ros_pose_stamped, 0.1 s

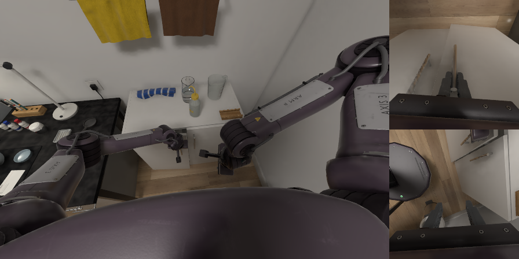R 302 -141 484, 26 0 -97, 95 -18 25, 48. L 493 43 281, 34 -3 -94, 9 100 0, 12. Base. Camera 126 -9 1039, 53 -6 -84, -11 -99 0
right_pose: {position: {x: 0.3019, y: -0.1406, z: 0.4840}, orientation: {x: 0.761, y: 0.635, z: 0.101, w: 0.082}}
right_gripper: {position: 0.0483}
left_pose: {position: {x: 0.4930, y: 0.0431, z: 0.2807}, orientation: {x: 0.044, y: 0.984, z: -0.008, w: 0.175}}
left_gripper: {position: 0.0118}
base: {forward: 0.0000, left: 0.0000, turn_left: 0.000}

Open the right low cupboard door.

right_pose: {position: {x: 0.3017, y: -0.1406, z: 0.4840}, orientation: {x: 0.761, y: 0.635, z: 0.101, w: 0.082}}
left_pose: {position: {x: 0.4706, y: 0.0499, z: 0.2800}, orientation: {x: 0.074, y: 0.982, z: -0.013, w: 0.174}}
left_gripper: {position: 0.0069}
base: {forward: -0.0002, left: -0.0001, turn_left: 0.000}
